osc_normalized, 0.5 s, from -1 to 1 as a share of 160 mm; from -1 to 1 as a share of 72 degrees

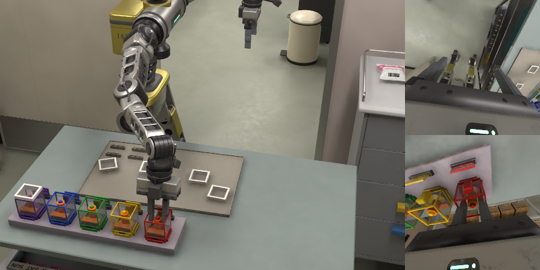R 282 -795 87, 0 -24 -97, 100 -1 0, 26. L 400 -53 307, 0 0 -100, 0 -100 0, 110. Base. Camera 676 -1867 1123, -20 80 -56, 97 24 0

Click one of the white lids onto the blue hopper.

[0.002, 0.001, 0.158, 0.000, 0.000, 0.000, 0.53, 0.000, 0.000, 0.000, 0.000, 0.000, 0.000, -1.00, 0.000, 0.000, 0.000]
